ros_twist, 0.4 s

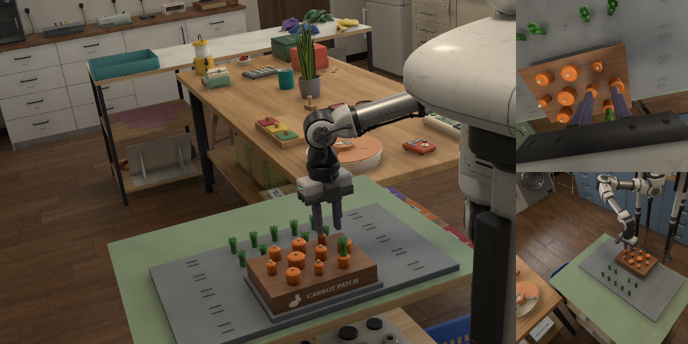R 673 23 142, 0 0 -100, -18 -98 0, 32. Base. Camera -287 671 784, 82 -42 -39, -50 -86 -12

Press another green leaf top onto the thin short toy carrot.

twist: {linear: {x: 0.235, y: -0.037, z: -0.092}, angular: {x: -0.01, y: -0.01, z: 0.00}}
gripper: {position: 0.032}
cmd_vel: {linear: {x: 0.000, y: 0.000}, angular: {z: 0.000}}
